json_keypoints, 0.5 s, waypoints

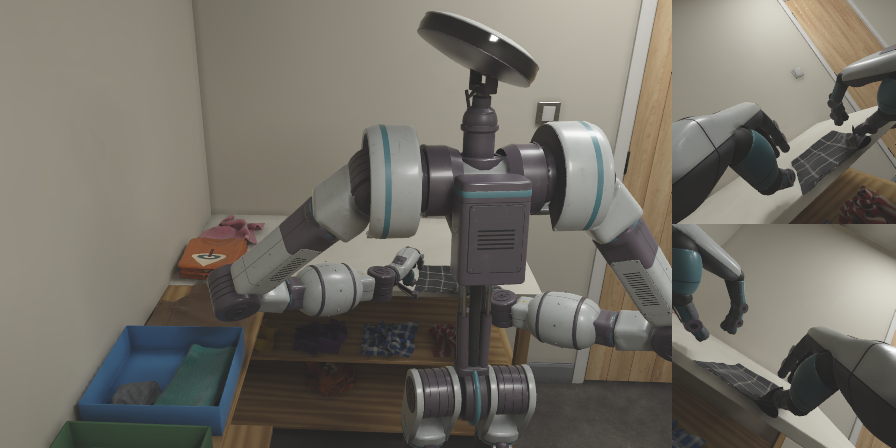R 511 -144 852, 79 5 -61, 61 5 79, 22, tips 21 37 153, 30 79 155, 6 80 154. L 530 18 873, 61 -36 -71, -61 35 -71, 30, tips 21 -33 153, 30 -83 154, 6 -83 154. Base. Camera -1195 363 1815, 91 -5 -41, -6 -100 0
{"right": {"points": [415.9, -150.6, 925.6, 497.7, -145.0, 835.5, 523.5, -143.0, 869.0], "thumb": [21.5, 36.6, 153.4], "index": [29.6, 79.2, 154.6], "middle": [6.0, 79.6, 154.5]}, "left": {"points": [457.4, 61.2, 957.8, 514.9, 26.8, 855.1, 545.7, 9.1, 890.6], "thumb": [21.1, -32.6, 153.0], "index": [29.8, -83.0, 154.5], "middle": [5.6, -83.5, 154.4]}, "base": [0.0, 0.0, 0.000]}

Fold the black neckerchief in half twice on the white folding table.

{"right": {"points": [391.2, -148.9, 931.3, 469.1, -141.8, 837.9, 496.4, -139.2, 870.6], "thumb": [21.2, 36.2, 153.5], "index": [29.6, 79.7, 155.5], "middle": [6.0, 79.7, 154.5]}, "left": {"points": [458.5, 60.6, 958.5, 515.6, 27.1, 855.3, 546.7, 9.3, 890.5], "thumb": [20.9, -32.0, 153.3], "index": [29.7, -83.0, 154.4], "middle": [5.7, -82.9, 154.4]}, "base": [0.8, 0.2, 0.000]}
